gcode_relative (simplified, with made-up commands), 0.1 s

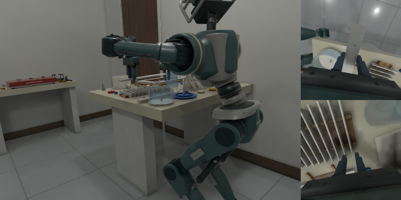R 565 -325 841, 0 0 -100, -27 -96 0, 25. L 471 132 912, 1 0 -100, 99 -14 1, 35. Base. Camera -471 992 1055, 67 -71 -22, -74 -67 -6

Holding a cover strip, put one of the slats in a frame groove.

T1 G91 G1 X0.7 Y-0.6 Z-6.9
T2 G91 G1 X0.0 Y0.0 Z0.0 A0.0 B0.0 C0.0 S0.0
